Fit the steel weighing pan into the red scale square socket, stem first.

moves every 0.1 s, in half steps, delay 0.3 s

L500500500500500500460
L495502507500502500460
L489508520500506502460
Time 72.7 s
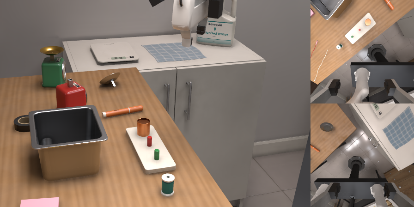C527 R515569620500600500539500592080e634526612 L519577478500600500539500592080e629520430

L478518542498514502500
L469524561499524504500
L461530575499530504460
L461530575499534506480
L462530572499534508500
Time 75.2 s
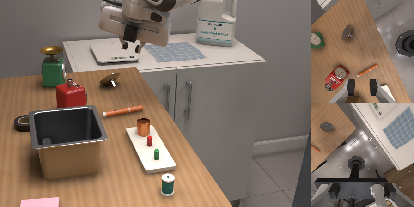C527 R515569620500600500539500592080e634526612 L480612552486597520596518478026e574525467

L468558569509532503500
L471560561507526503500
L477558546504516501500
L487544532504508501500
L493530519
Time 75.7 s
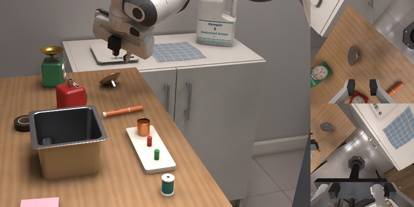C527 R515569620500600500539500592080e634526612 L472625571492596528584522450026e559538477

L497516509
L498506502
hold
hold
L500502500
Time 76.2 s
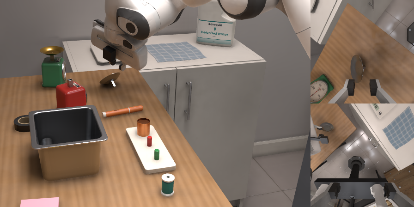C527 R515569620500600500539500592080e634526612 L469634577493595530580523445026e552548483

L501512504
L501524506500498500500
L499534510
L498534510
L499528508
L501516506
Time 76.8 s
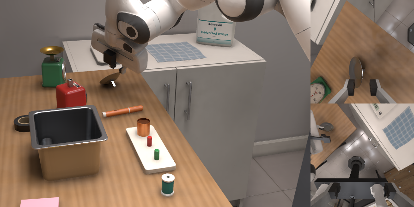C527 R515569620500600500539500592080e634526612 L469638578493595530581523446026e551549483

L501506504502500500500
hold
hold
hold
L500500500500500500474
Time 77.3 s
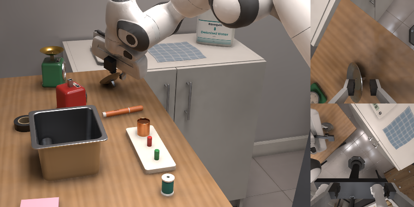C527 R515569620500600500539500592080e634526612 L469643580493595531581523446026e550553485

hold
hold
hold
hold
hold
hold
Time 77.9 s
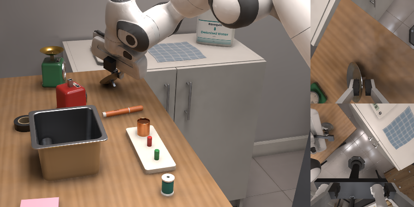C527 R515569620500600500539500592080e634526612 L469643579493595531581523446001e550553485

hold
L500486500
L500468498500496500500
L495452493505486505500
L494448489507476509500
L491450483510472511500
L489452481510470513500
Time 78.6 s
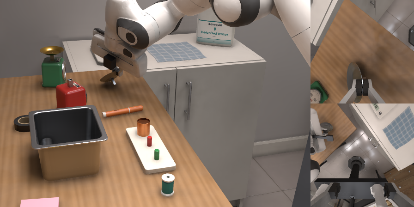C527 R515569620500600500539500592080e634526612 L469640579493595531582523447001e550552485

L487460478508470513500
L489466477506470513500
L486470476506468515500
L486472476504468516500
L486476476504470516500
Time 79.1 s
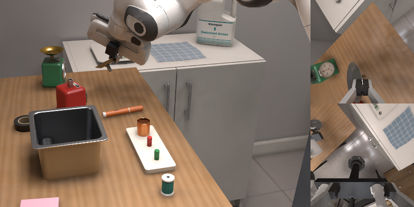C527 R515569620500600500539500592080e634526612 L466627575474590535589536473001e558542482

L484478476504470516500
L484482474502468516500
L484482476500468516500
L484484476500468516500
L482486474498468516500
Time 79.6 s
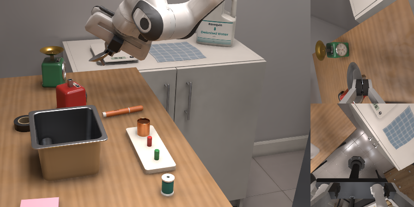C527 R515569620500600500539500592080e634526612 L462620568452583529587549503001e567537484

L482488472498468516500e543516544
L482488474496468517500
L480490473496468517500
L480490473494468517500
L479494471494468517500
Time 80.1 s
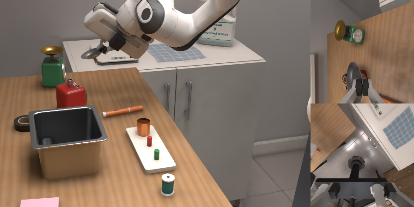C527 R515569620500600500539500592080e634526612 L458615560434574512574561528001e577538493

L479494471492468517500
L475498467490468516500
L473500468490468516500
L472504462490468514500
L472506460490470514500
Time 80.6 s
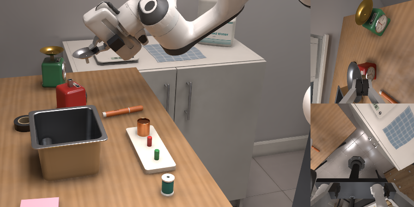C527 R515569620500600500539500592080e634526612 L452613552424563488552572546001e585546504

L469512458492476511500
L474520461493484507500
L481522470496492503500
L492520487
L497512496
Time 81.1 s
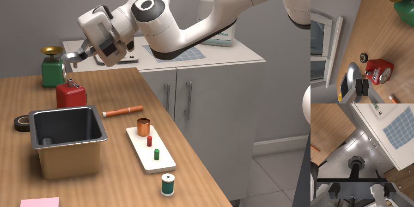C527 R515569620500600500539500592080e634526612 L445613542423552462529581551001e585557512

hold
hold
hold
L500502500
L500506500500500502500
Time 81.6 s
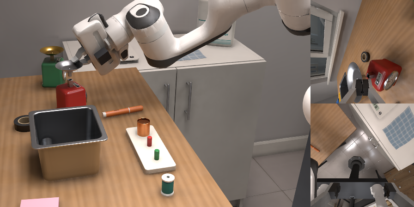C527 R515569620500600500539500592080e634526612 L442617538424550459526582551001e583560513

L500510500498500502500
L500510502
L498510502
L500510500
L500512498
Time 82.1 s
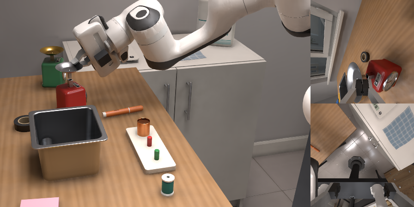C527 R515569620500600500539500592080e634526612 L442619538424549458526582551001e583561513

L500512500
L498514500
L500512500
L500510500
L500512500
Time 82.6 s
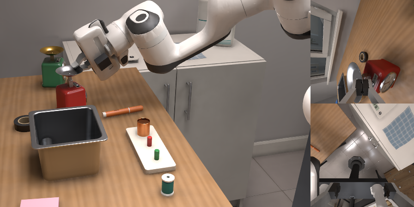C527 R515569620500600500539500592080e634526612 L442622538424549458526582551001e583563514

L500510500
L500510500
L500510500
hold
hold
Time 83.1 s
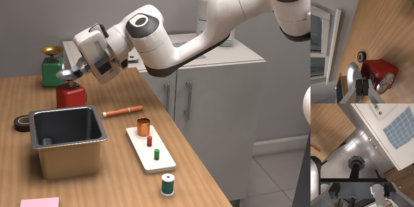C527 R515569620500600500539500592080e634526612 L442625538424549458525582551001e583565514

L500500500
hold
hold
hold
L500500500500500500516
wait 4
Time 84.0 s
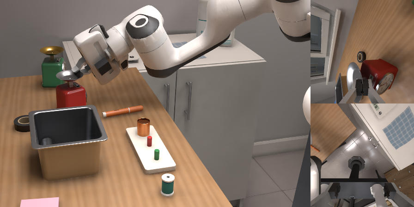C527 R515569620500600500539500592080e634526612 L442625538424549458525582551001e583565515

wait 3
L507498503
L515494508
L529482516
L540468522
L546456525
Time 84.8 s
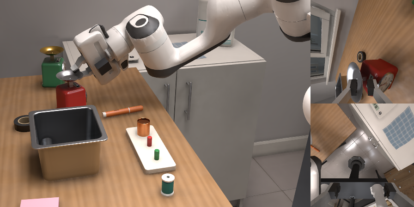C527 R515569620500600500539500592080e634526612 L442625538424549458525582551017e583565515

L546450525
L542450522
L537452521
L526464512
L513478506
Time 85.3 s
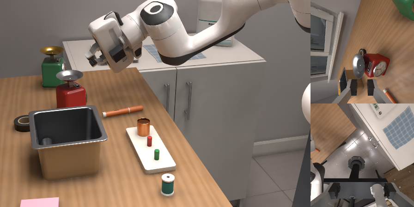C527 R515569620500600500539500592080e634526612 L453616544423549459526582551017e592558513

L505490503
hold
hold
hold
hold
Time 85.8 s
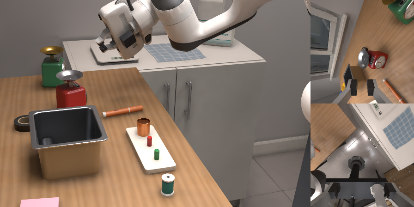C527 R515569620500600500539500592080e634526612 L459607547424549458526582551017e597553511

hold
hold
hold
hold
hold
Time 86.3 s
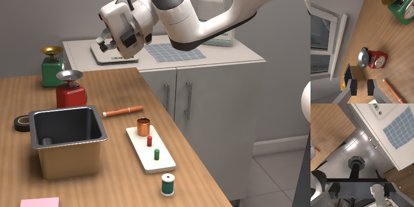C527 R515569620500600500539500592080e634526612 L459607547424549458525582551017e597553511

hold
hold
hold
hold
hold
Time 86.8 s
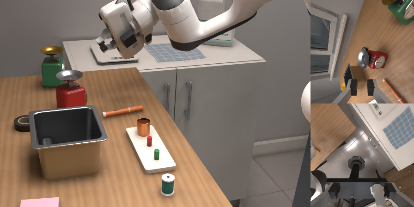C527 R515569620500600500539500592080e634526612 L459607547424549458525582551017e597553511

done
